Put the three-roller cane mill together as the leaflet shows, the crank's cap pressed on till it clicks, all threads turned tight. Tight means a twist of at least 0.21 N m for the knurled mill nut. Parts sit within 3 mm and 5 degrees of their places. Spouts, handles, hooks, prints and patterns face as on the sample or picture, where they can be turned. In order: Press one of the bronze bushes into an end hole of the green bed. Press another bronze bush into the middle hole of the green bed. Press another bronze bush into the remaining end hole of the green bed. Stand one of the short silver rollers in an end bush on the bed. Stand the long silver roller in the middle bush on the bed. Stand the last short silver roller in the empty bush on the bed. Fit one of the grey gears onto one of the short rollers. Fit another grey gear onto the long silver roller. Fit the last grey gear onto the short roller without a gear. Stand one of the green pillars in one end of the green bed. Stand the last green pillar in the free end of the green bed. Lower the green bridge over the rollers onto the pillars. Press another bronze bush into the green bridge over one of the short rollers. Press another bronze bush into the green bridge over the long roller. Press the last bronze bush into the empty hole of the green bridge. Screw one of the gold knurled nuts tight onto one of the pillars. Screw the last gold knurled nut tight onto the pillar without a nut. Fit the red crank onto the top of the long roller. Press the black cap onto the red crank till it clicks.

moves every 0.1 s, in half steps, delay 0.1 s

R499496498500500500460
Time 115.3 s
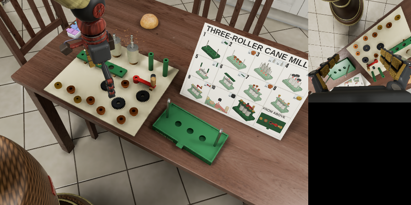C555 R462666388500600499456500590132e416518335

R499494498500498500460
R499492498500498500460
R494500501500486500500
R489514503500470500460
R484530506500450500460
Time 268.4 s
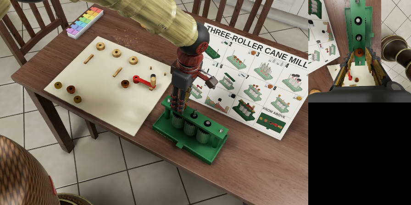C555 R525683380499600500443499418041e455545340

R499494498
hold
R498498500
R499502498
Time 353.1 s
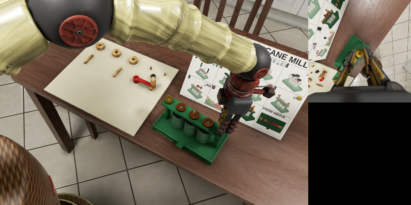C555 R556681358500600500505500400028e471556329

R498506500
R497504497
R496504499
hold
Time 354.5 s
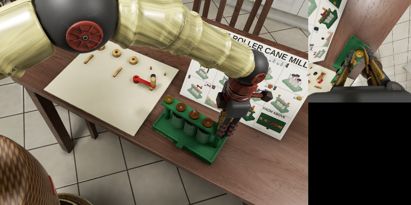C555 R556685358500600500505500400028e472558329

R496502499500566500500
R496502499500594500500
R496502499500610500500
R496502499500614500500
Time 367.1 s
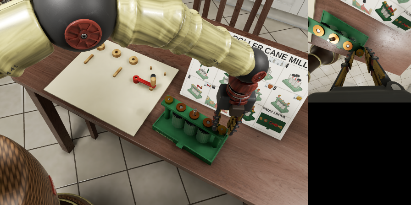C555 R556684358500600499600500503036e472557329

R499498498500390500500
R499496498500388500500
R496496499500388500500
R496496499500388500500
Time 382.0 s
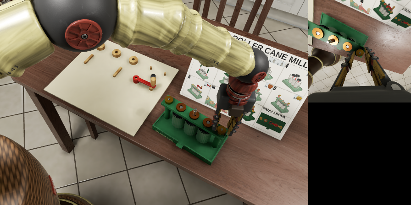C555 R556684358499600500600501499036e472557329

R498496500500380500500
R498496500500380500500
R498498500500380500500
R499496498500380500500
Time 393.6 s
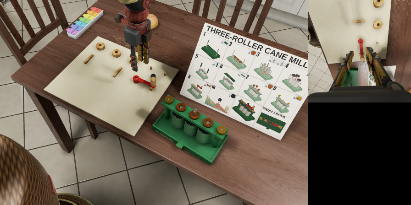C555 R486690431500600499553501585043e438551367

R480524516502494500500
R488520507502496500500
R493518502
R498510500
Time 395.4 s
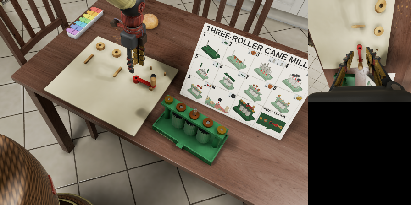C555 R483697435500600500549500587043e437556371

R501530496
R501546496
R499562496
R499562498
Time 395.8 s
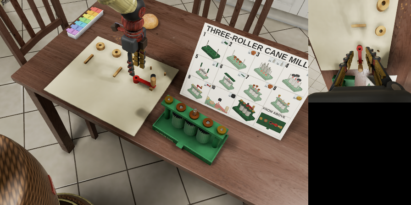C555 R483703434499600500549501587043e439560373

R499556498
R499542498500500498474
R499524498
R499510498
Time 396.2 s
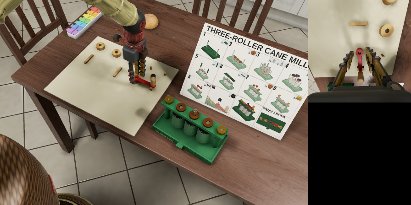C555 R483714435499600500549501587043e441568376

hold
hold
R499496498
hold
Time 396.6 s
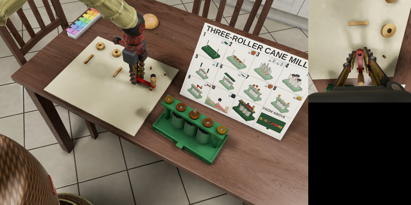C555 R483716434500600500549500587026e441569376

hold
R499490498
R499484498
R500472498
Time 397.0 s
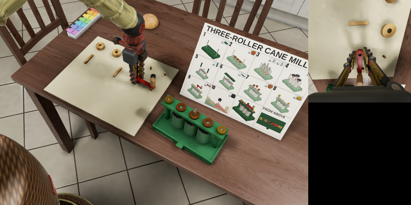C555 R483716434500600500549500587024e441569376

R501464496
R507454489
R514448479
R530436460500502500500
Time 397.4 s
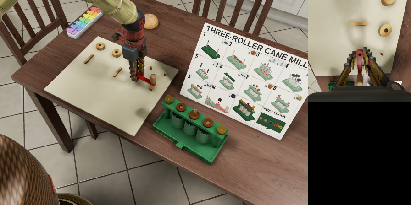C555 R484710434500600500549500587024e440565374

R545428443
R557426428500504500500
R562430423
R565436419498504501500
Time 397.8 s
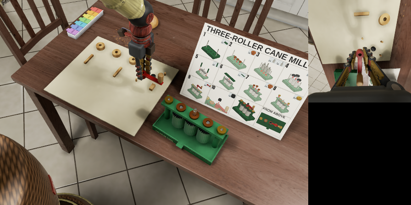C555 R492697424500600501550499587024e442555365

R565440421498504500500
R565442419498504500500
R566442417498504500500
R568442416498504500500
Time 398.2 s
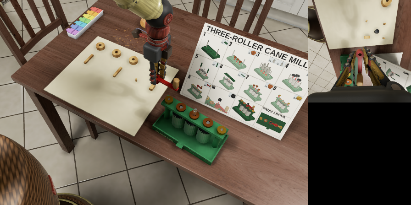C555 R503687411500600501552500585024e446547354

R568446416498504500500
R568448416500504500500
R568452416500504500500
R563460419499504498500
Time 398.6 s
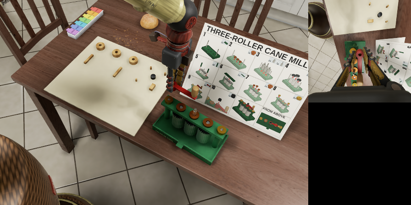C555 R519675392499600500555500584024e450542344

R559468428499504498500
R545482441
R536492453500502500500
R525502467
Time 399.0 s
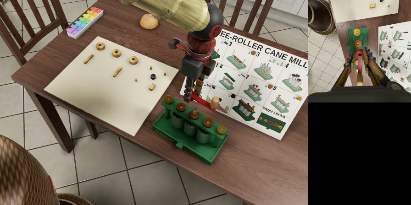C555 R531669378500600501557500582024e454541336

R516508477
R508512485
R504514491
R501508496
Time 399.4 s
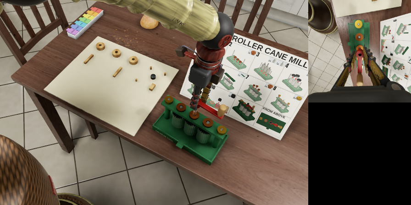C555 R535671373499600500557500582024e457542334

R500504498
hold
R499498498
hold
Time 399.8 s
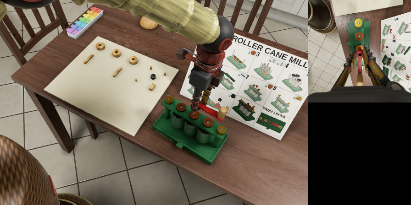C555 R535673373500600500557500582024e457543334

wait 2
R499500498
R497504497498496500500
R497508497
R498510500498496500500
R498510500500496500500
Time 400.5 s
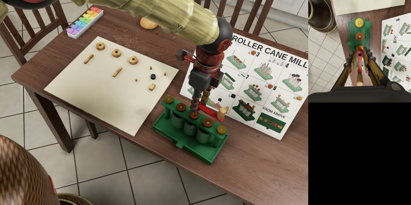C555 R535674372500600499556501583024e458544335

R499510498
R499508496
R499510496
R499510498
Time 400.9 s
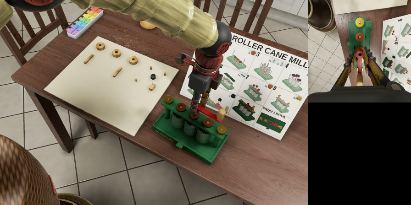C555 R535677373500600499554501584024e459545335

R499508498
R499504498
R499500498
R499498498
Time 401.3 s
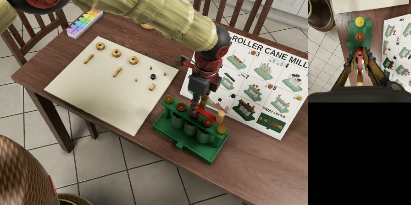C555 R535680373500600499554501584024e459547336

hold
hold
R499500498
R499506498
R499516498
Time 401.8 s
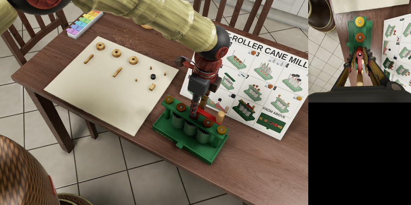C555 R535680373500600499554501584024e459547336

R499522498
R499516498
R499506498
R499500498
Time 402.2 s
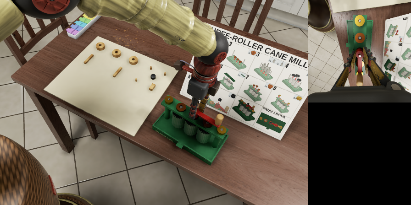C555 R535684373500600499554501584024e461549336

hold
hold
R499500498500500500514
R499498498
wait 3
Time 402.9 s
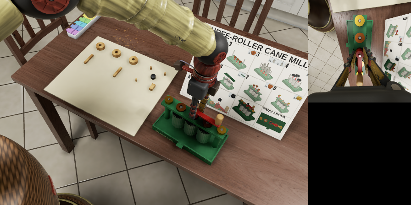C555 R535684373500600499554501584024e461549336

hold
hold
hold
hold
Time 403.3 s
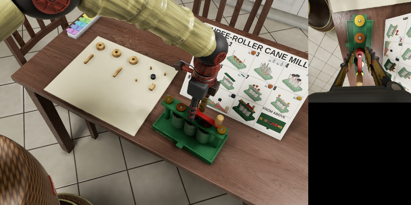C555 R535684373500600499554501584038e461549336

R499490498
R499482498
R498462501
R494446509
R486442525
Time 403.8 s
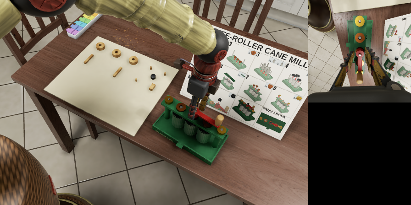C555 R535682373500600499554501584038e460547336

R475454543
R463478565
R455500584
R450520593
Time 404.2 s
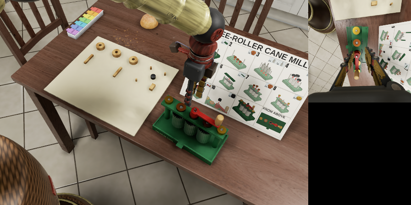C555 R532673379500600499554500584038e455543339

R450530593
R451540591
R452546587
R452548587
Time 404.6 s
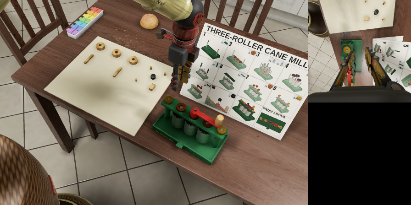C555 R521679400500600499554501584038e452548350

R452550585
R454552586
R455554584
R458554580
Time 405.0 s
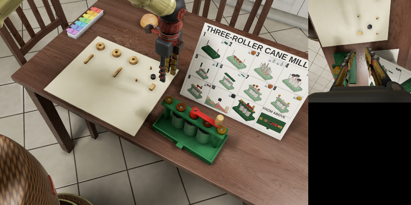C555 R512690418500600498554501584038e450556361

R461550573
R467544560
R474538545
R483532529
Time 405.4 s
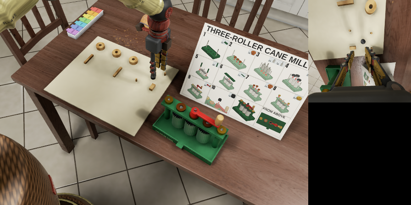C555 R504701434500600498554502584038e449567372

R487526519
R491520510
R495516505
R498510500
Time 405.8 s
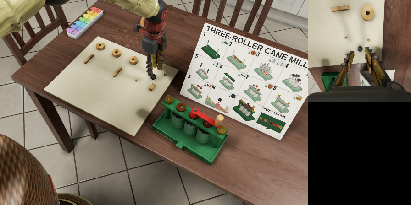C555 R501707439500600499554501584038e448572375

hold
hold
R499496498
hold
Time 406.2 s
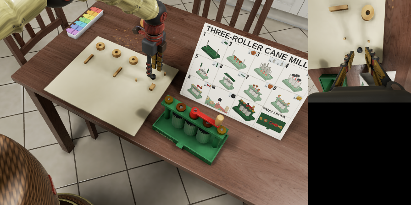C555 R501709439500600499554501584038e448573376

hold
R500500498
R500504498
R498516500502498500500
R498526500
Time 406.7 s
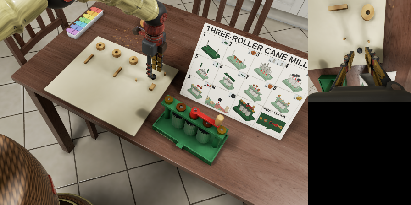C555 R501710439500600499554501584038e448574376

R499530498
R499524498500500498472
R499512498
R499502498
